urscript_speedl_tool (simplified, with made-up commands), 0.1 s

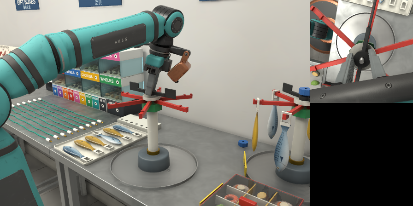R -21 248 908, -25 97 7, 28 0 96, 29. Base. Camera 528, -1 31 95, 100 3 0

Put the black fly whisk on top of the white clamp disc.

speedl(in_tool([0.000, 0.000, 0.000, 0.00, 0.00, 0.00]), a=5)
rq_move(211)
set_base([0.000, 0.000, 0.00])
